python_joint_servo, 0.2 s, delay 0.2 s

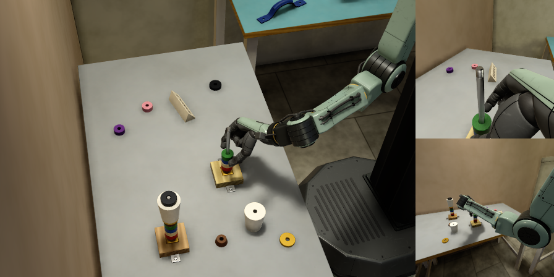R joints -24 8 90 -48 -84 125, 626 59 908, 58 1 -82, 2 -100 0, 30, tips 20 22 149, 19 89 150, 8 53 82, -13 49 74. Torso joints 762. Camera 1012 1035 2228, -20 -61 -77, -95 30 1
arm.servo_j([-0.425, 0.133, 1.566, -0.831, -1.472, 2.175])
arm.gripper.move(0.030)
arm.move_thumb(0.020, 0.022, 0.149)
arm.move_index(0.019, 0.089, 0.150)
arm.move_middle(0.008, 0.053, 0.082)
arm.move_ring(-0.013, 0.049, 0.074)
torso.move(0.762)

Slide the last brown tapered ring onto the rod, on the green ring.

arm.servo_j([-0.438, 0.102, 1.635, -0.831, -1.504, 2.154])
arm.move_index(0.019, 0.090, 0.150)
arm.move_middle(0.008, 0.053, 0.089)
arm.move_ring(-0.013, 0.048, 0.079)
